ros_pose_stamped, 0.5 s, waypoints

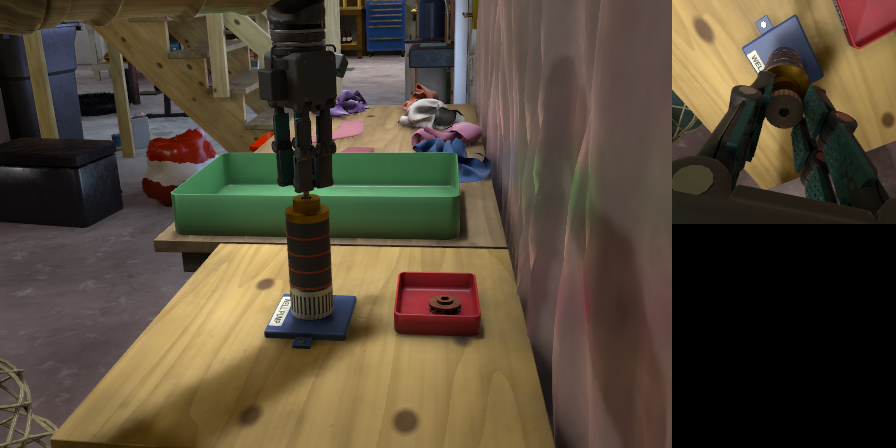R 734 -197 205, 0 0 -100, 58 -82 0, 27. Base. Camera 773 -1020 418, 0 95 -33, 100 -1 -4
pose: {position: {x: 0.7341, y: -0.1965, z: 0.2050}, orientation: {x: 0.953, y: 0.302, z: -0.003, w: 0.000}}
gripper: {position: 0.0270}
base: {forward: 0.0000, left: 0.0000, turn_left: 0.000}

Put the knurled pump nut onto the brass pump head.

pose: {position: {x: 0.7345, y: -0.1969, z: 0.1980}, orientation: {x: 0.954, y: 0.301, z: -0.003, w: 0.000}}
gripper: {position: 0.0000}
